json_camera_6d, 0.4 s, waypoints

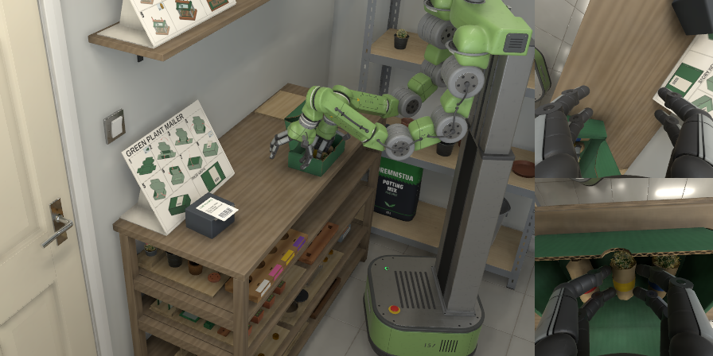R 192 -99 2483, -26 73 63, -49 46 -74, 34, tips 18 -25 147, 18 25 146, -18 21 145, -18 -20 145. L 69 -69 2236, -40 72 57, -92 -31 -25, 96, tips 18 56 147, 18 -56 147, -18 -55 147, -18 56 146. Base. Camera 1306, 2 -84 -55
{"right": {"position": [0.192, -0.099, 2.483], "rotation": [0.832, 0.499, -0.241, -0.492, 0.464, -0.737], "gripper": 0.034, "thumb": [0.018, -0.025, 0.147], "index": [0.018, 0.025, 0.146], "middle": [-0.018, 0.021, 0.145], "ring": [-0.018, -0.020, 0.145]}, "left": {"position": [0.069, -0.069, 2.236], "rotation": [0.002, 0.618, -0.786, -0.919, -0.310, -0.246], "gripper": 0.096, "thumb": [0.018, 0.056, 0.147], "index": [0.018, -0.056, 0.147], "middle": [-0.018, -0.055, 0.147], "ring": [-0.018, 0.056, 0.146]}, "base": [0.000, 0.000, 0.000]}

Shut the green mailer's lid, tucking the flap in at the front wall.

{"right": {"position": [0.216, -0.188, 2.419], "rotation": [0.913, 0.375, 0.163, -0.145, 0.671, -0.727], "gripper": 0.044, "thumb": [0.018, -0.030, 0.147], "index": [0.018, 0.029, 0.146], "middle": [-0.018, 0.029, 0.146], "ring": [-0.018, -0.030, 0.146]}, "left": {"position": [0.070, -0.069, 2.236], "rotation": [0.002, 0.617, -0.787, -0.919, -0.310, -0.245], "gripper": 0.096, "thumb": [0.018, 0.056, 0.147], "index": [0.018, -0.056, 0.147], "middle": [-0.018, -0.057, 0.147], "ring": [-0.018, 0.056, 0.146]}, "base": [0.000, 0.000, 0.000]}
